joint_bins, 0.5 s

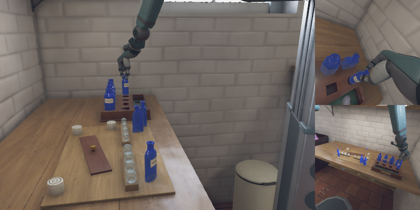R joints 29 84 64 -5 0, 658 -317 943, 0 0 -100, 87 -49 0, 5, tips 16 33 125, 15 60 126, 7 45 63. Torso joints 947. Camera 145 840 1159, 28 -92 -28, -96 -29 0

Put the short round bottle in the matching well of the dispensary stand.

128 140 115 129 128 0 128 128 128 128 128 128 128 128 128 128
